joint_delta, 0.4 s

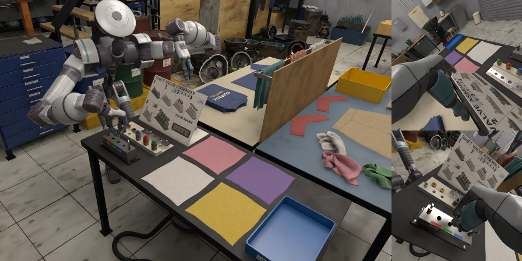R joints 95 43 -39 92 103 -103 -61, 723 -231 128, 0 1 -100, -29 96 1, 5, tips 23 46 153, 30 73 154, 6 69 155. L joints 138 57 -68 125 79 -98 64, 637 192 344, 0 0 -100, -100 0 0, 119, tips 22 14 152, 30 -130 154, 6 -130 154. Torso joints 288. Base. Camera 1962 -605 941, -69 48 -53, 54 84 5

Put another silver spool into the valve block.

R490503499501492506490495t498508498i500498499m501494497
